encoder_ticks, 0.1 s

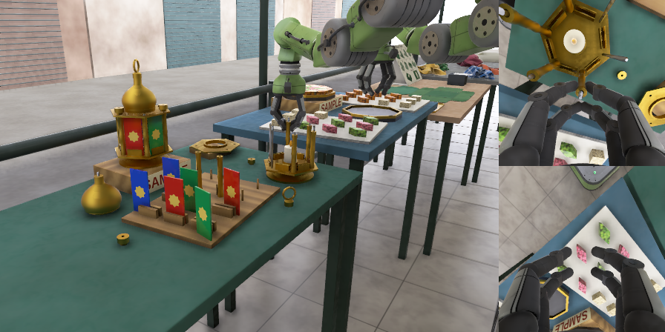R joints 40 -19 79 53 118 150 26, 392 -461 202, 0 0 -100, 61 79 0, 28, tips 19 -22 146, 18 22 146, -18 22 146, -18 -22 146. L joints -37 46 4 48 140 120 22, 539 -158 127, -1 -1 -100, 91 42 -1, 7, tips 18 11 146, 18 -12 146, -18 -5 145, -18 5 145. Torso joints 790. Base. Camera -38 878 422, 54 -77 -34, -82 -57 0
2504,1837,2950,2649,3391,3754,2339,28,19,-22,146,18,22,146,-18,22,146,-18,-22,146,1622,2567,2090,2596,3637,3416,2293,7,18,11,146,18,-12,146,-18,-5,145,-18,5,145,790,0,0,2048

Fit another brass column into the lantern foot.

2504,1837,2950,2649,3391,3754,2339,29,18,-23,146,18,23,146,-18,23,146,-18,-22,146,1622,2567,2089,2595,3638,3413,2293,0,18,-1,141,18,7,138,-18,11,137,-18,-11,137,790,0,0,2048
